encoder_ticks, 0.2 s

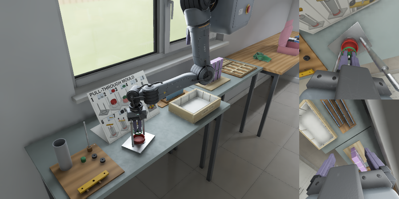R joints 88 54 -102 141 -83 -11 117, 289 -224 354, 0 0 -100, 86 -50 0, 94. L joints -11 -12 60 100 -38 -84 -61, 192 480 89, 0 0 -100, -62 -78 0, 13. Torso joints 662. Base. Camera -437 1136 799, 55 -66 -51, -78 -63 -2
3045,2665,893,3654,1109,1918,3374,94,1921,1916,2734,3190,1613,1095,1352,13,662,0,0,2048

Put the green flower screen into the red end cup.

3045,2665,893,3654,1109,1917,3374,94,1897,1933,2704,3154,1631,1142,1363,9,662,0,0,2048
